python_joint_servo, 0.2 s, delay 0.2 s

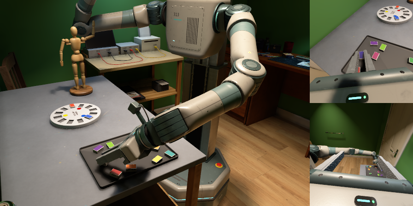R joints 69 49 -11 137 -72 67 25, 411 -116 530, 28 93 -22, 95 -31 -10, 128. L joints 68 31 -70 48 -59 59 -74, 827 187 38, 25 -75 -62, -95 -32 0, 19. Torso joints 695. Base. Camera 1177 674 495, -70 -58 -42, -64 77 1
right.servo_j([1.207, 0.853, -0.191, 2.395, -1.260, 1.166, 0.429])
right.gripper.move(0.128)
left.servo_j([1.180, 0.542, -1.229, 0.833, -1.033, 1.037, -1.298])
left.gripper.move(0.019)
torso.move(0.695)
base.move(0.000, 0.000, 0.000)

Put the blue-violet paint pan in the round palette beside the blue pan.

right.servo_j([1.206, 0.854, -0.190, 2.396, -1.260, 1.165, 0.429])
left.servo_j([1.226, 0.635, -1.344, 1.216, -1.130, 0.835, -0.965])
left.gripper.move(0.013)
